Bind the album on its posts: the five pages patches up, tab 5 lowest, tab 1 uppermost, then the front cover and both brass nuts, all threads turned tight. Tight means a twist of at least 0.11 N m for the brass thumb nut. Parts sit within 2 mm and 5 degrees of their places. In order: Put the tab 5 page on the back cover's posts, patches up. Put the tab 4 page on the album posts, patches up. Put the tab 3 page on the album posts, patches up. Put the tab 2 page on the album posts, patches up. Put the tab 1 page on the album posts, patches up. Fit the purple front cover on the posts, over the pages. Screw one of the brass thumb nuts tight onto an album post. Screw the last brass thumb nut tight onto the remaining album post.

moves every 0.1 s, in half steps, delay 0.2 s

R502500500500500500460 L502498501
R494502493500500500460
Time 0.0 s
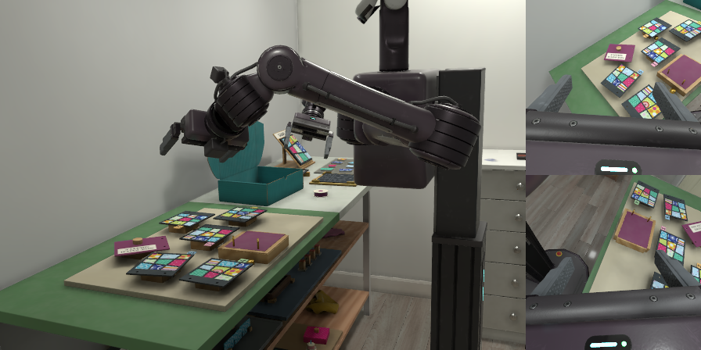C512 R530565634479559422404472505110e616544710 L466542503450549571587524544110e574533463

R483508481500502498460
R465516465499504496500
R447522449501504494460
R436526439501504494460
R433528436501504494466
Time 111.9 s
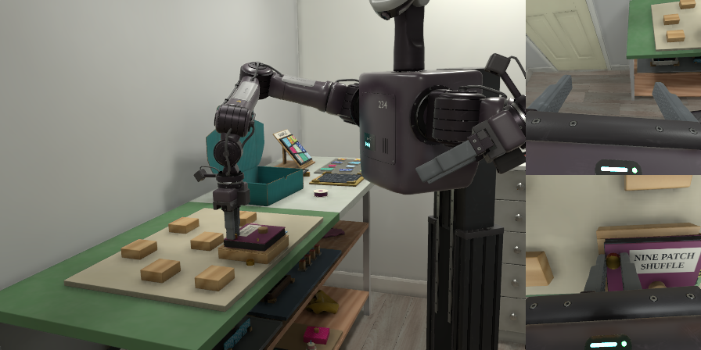C512 R478607571500600500555500584018e497513639 L555542431415549520535523591110e662533474

R502498501500608500500e501494494
R502498501500610500500
R502498501500610500500e498506500
R501498504500610500500e500498498
R501498504500608500500e500498498
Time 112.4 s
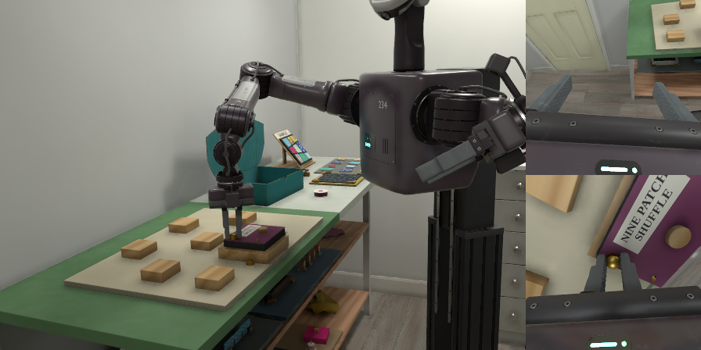C512 R478607571500600500600500494018e496514638 L555542431415549520535523591110e662533474

R502498501500608500500e500498498
R502498501498602499510e501496496
R502498501498562500509
R501498504500522500500
hold
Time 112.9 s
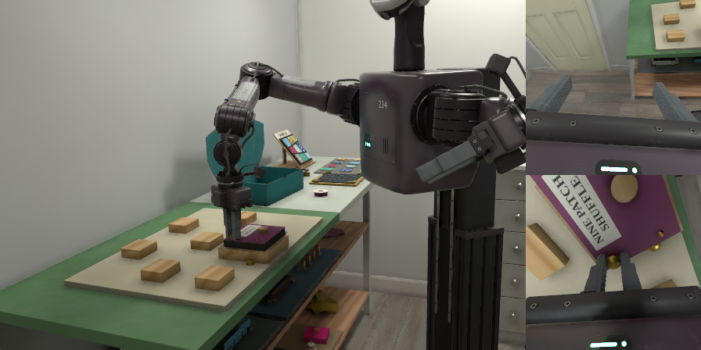C512 R478607571500600500551500414018e497513638 L555542431415549520535523591110e662533474

hold
R502500501
R502500501500492500500
R500500502500452500500
R500498502500412500500e503480489
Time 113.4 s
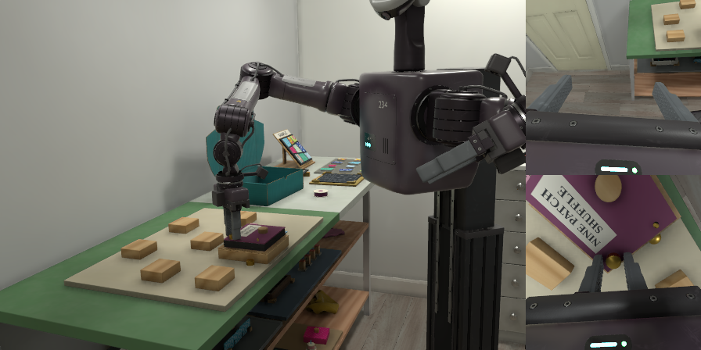C512 R478607571500600500549500413027e497513638 L555542431415549520535523591110e662533474

R503498503500394500500
R502498501500392500500
R500498502498392500500e505478488
R500500502498390500500
R501500504500390502500
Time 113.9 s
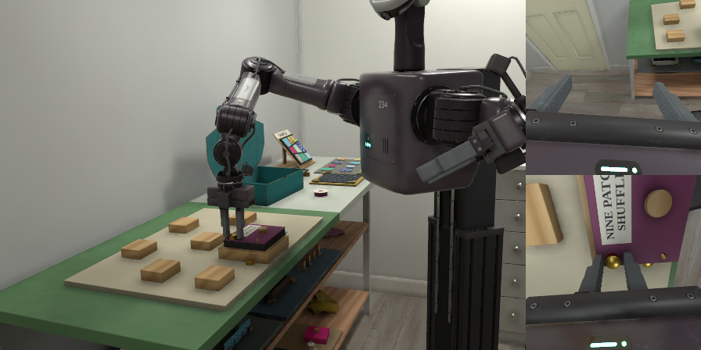C512 R478607571500600500598500480027e498507636 L555542431415549520535523591110e662533474

R503498503500392502500e506476484
R502498501500392500500e504484491
R500498502500390500500
R500500502500392500500e500502498
R500498502500392500500e498506500
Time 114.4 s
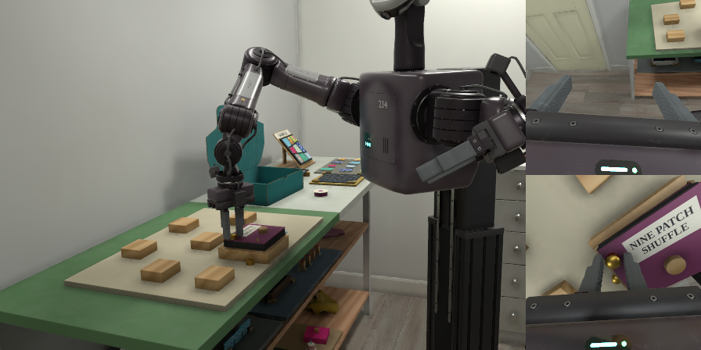C512 R478607571500600500567500575027e499502634 L555542431415549520535523591110e662533474

R501500504500392500500e498506500
R502498501498390500500
R502498501498390500500e501496496
R502498501500392502500e498504499
R501500504500392502500
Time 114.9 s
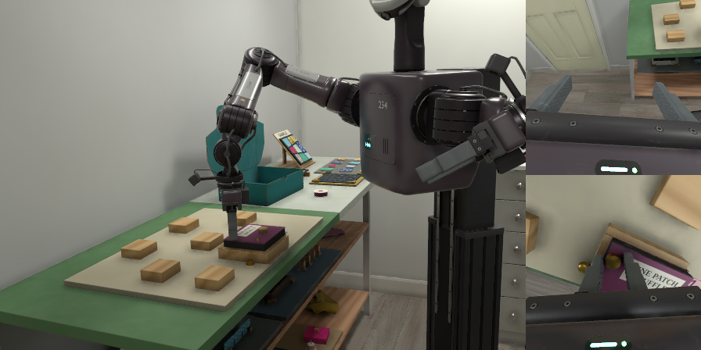C512 R478607571500600500469501595027e500502634 L555542431415549520535523591110e662533474

R501500504500390500500e500502498
R500498502500392500500
R500498502500392500500e498504499
R502498501500390500500
R503500503500392500500e498504500
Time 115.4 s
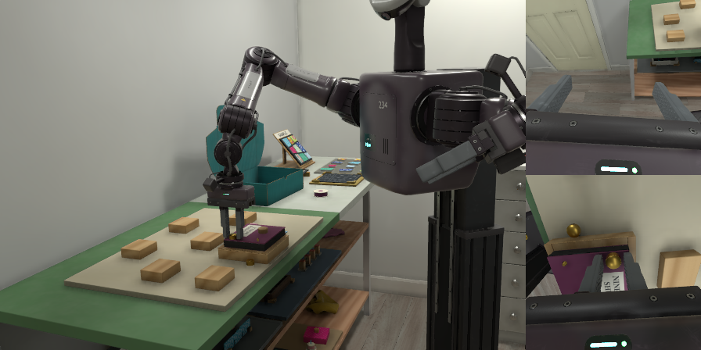C512 R478607571500600500402500522027e499503634 L555542431415549520535523591110e662533474

R501500504500392500500
R501500504500390500500e498504499
R500498502500390500500
R500498502500400500500
R502498501500438500500
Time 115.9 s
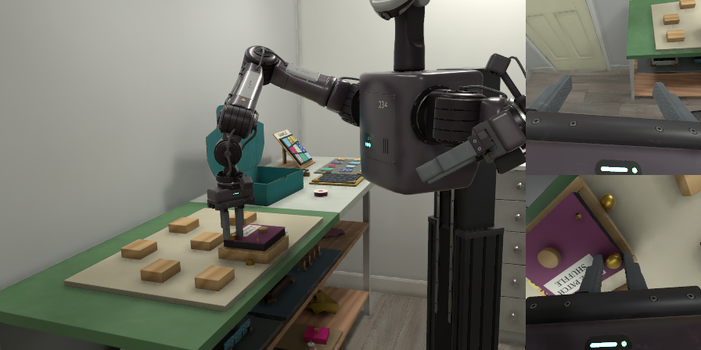C512 R478607571500600500432500426027e499502634 L555542431415549520535523591110e662533474

R502500501500478500500
hold
R501498504498500500473
hold
hold
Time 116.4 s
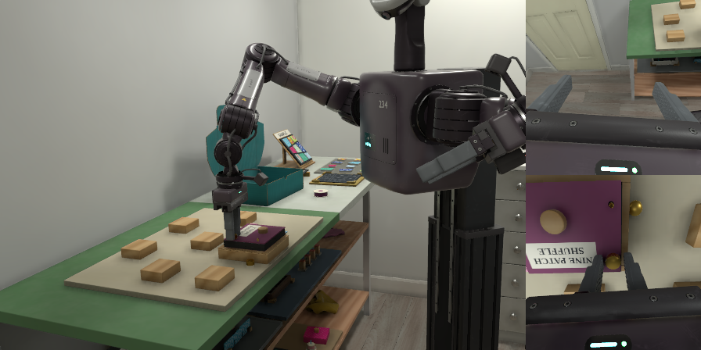C512 R478607571500600500465500406027e500501633 L555542431415549520535523591110e662533474

hold
hold
hold
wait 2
R500500502500546500500
R500500502500594500500
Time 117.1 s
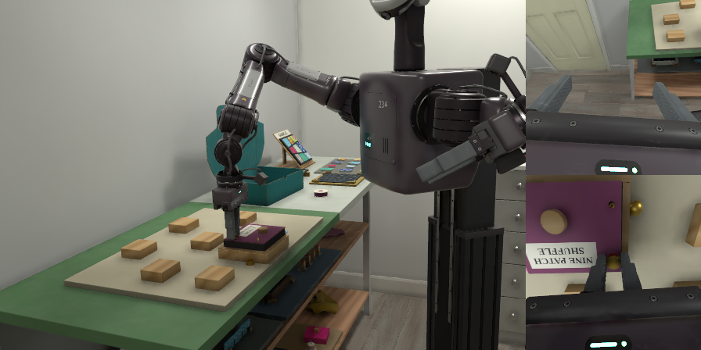C512 R478607571500600499465499406019e500501633 L555542431415549520535523591110e662533474

R500500502500608500500
R500500502500608500500
R502500501500610500500
R502500501500610498500
R502500501500608498500e495520505
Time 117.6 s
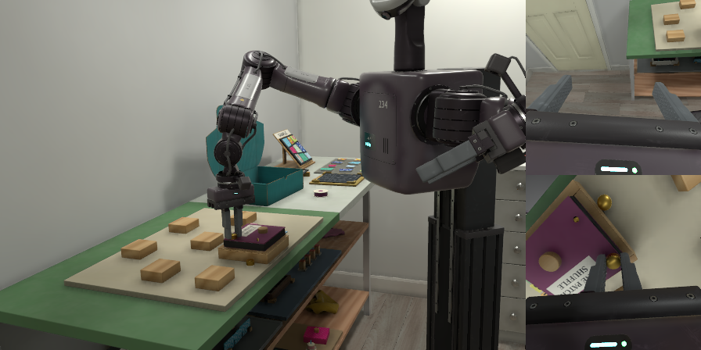C512 R478607571500600500406500466019e498507636 L555542431415549520535523591110e662533474

R503500503500608500500
R503500503500610500500
R503500503500610500500
R503500503500608500500e498504500
R503500503500608500500e501492494
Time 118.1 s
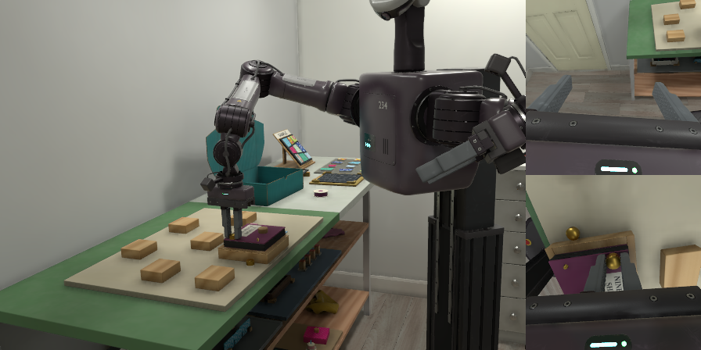C512 R478607571500600500424500565019e497514638 L555542431415549520535523591110e662534474

R502500501500608500500
R502500501500610500500e500498498
R502500501498610500500
R502500501498610500500e500500498
R502500501500608498500e501494494
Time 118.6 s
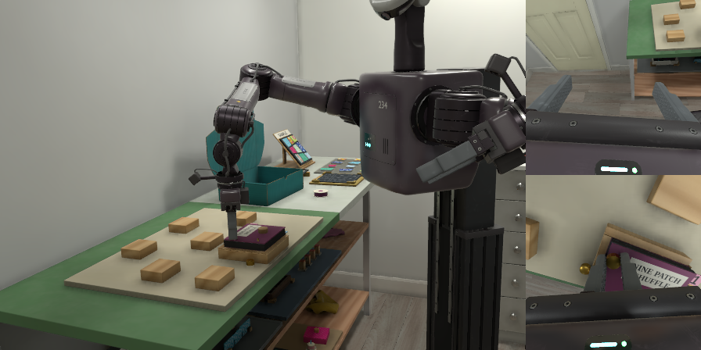C512 R478607571500600500517500599019e497513638 L555542431415549520535523591110e662533474

R502500501500610500500
R502500501500610500500e500500498
R500500502498610500500
R501500504500610500500e500498498
R501500504500608498500e501492496
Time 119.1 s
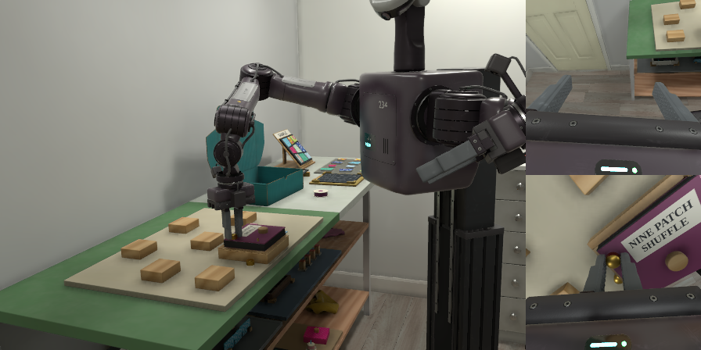C512 R478607571500600500593500536020e497513638 L555542431415549520535523591110e662533474

R503498503500598500500
R503498503500584500500
R502500501500564498500e499498496
R502498501500548500500e502484493
R502498501500532500500
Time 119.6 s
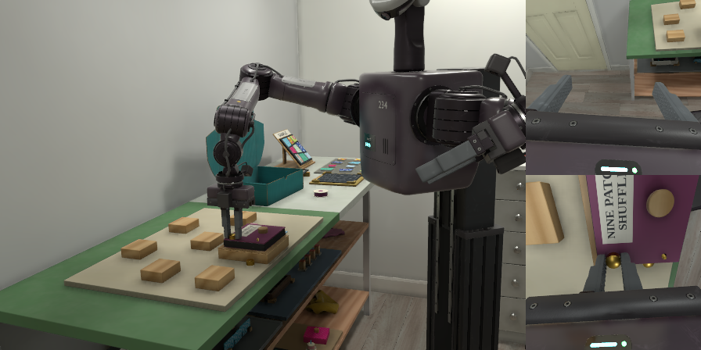C512 R478607571500600500586500449020e497513638 L555542431415549520535523591110e662533474

R502498501500518500500
R502498501498510500500
hold
hold
hold
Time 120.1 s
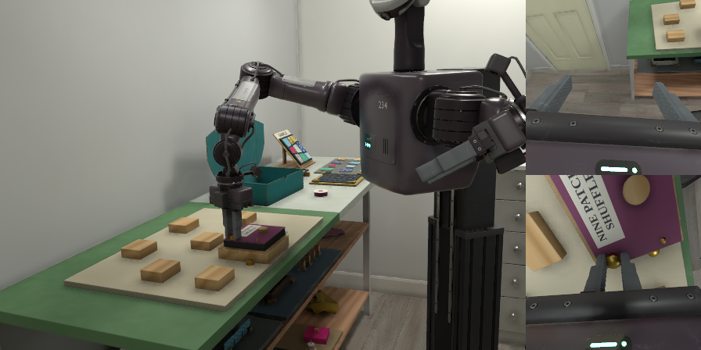C512 R478607571500600500573500432018e497513638 L555542431415549520535523591110e662534474

R503500503500500500512
hold
hold
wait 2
R500498502
hold
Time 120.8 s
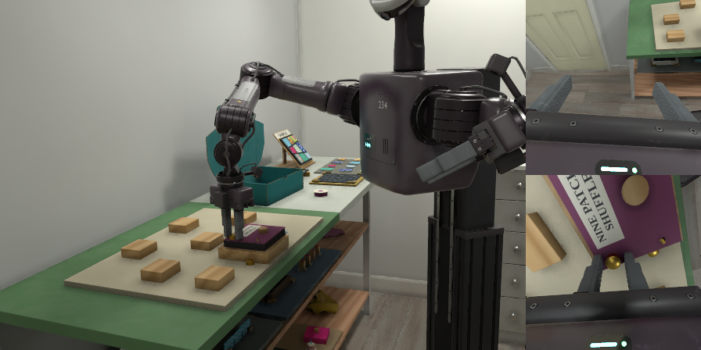C512 R478608571500600500573500432030e497513639 L555542431415549520535523591110e662534474

hold
hold
R500498502500500500470
hold
hold
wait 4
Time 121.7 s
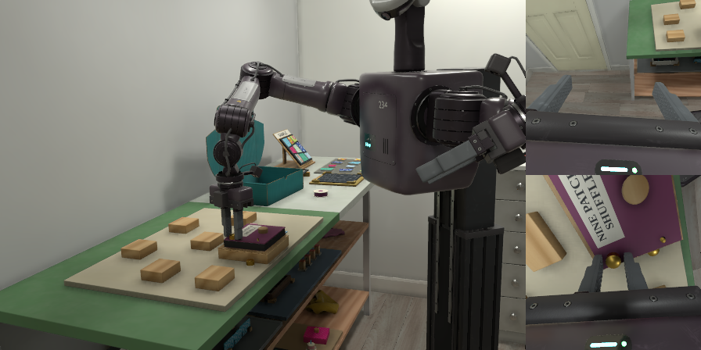C512 R478607571500600500573500432019e497513638 L555542431415549520535523591110e662534474

hold
R503500503500512500500
R503500503500534500500
R503500503500536500500
R500500502500520500500
hold
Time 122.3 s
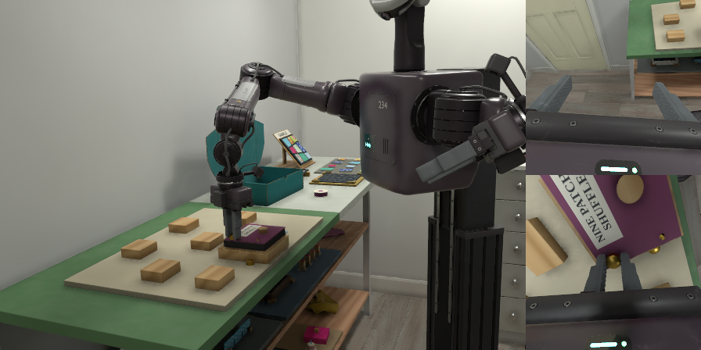C512 R478607571500600500562500422019e496514639 L555542431415549520535523591110e662534474

hold
hold
R500500502498518500500
R500500502498534500500e500500500
R500500502500526500500
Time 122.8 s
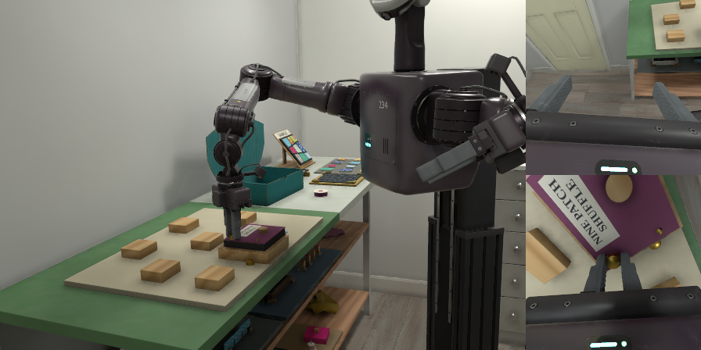C512 R478607571500600500554500416019e496514639 L555542431415549520535523591110e662534474

hold
hold
R502500501500500500511
hold
hold
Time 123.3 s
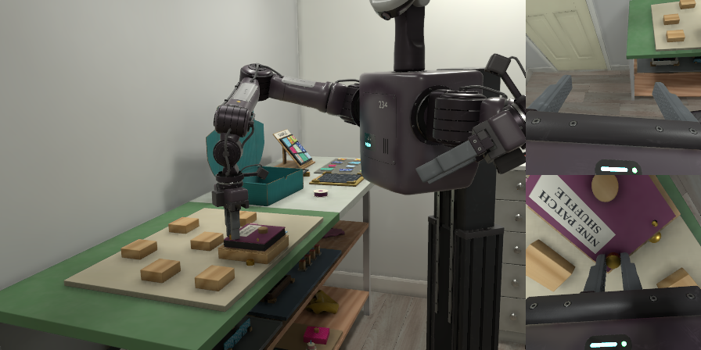C512 R478607571500600500545500411019e496514638 L555542431415549520535523591110e662533474

hold
hold
R501498504
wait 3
R500484502
R502468501e506476501
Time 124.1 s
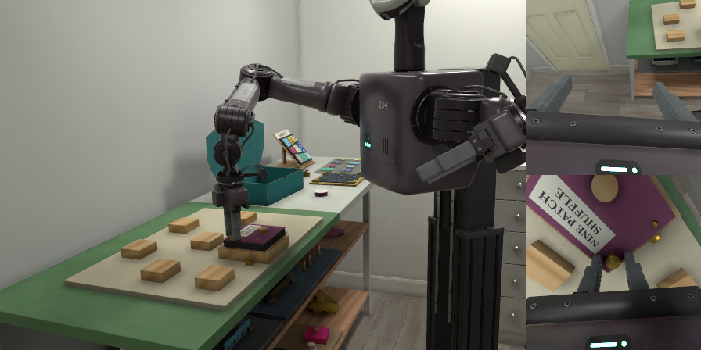C512 R478607571500600500545500411030e496514638 L555542431415549520535523591110e662533474

R503464503e510466498
R503470503500492500503e508472498
R500480502500454500500e505480497
R500494502500414500500e505482495
R500500502500396500500
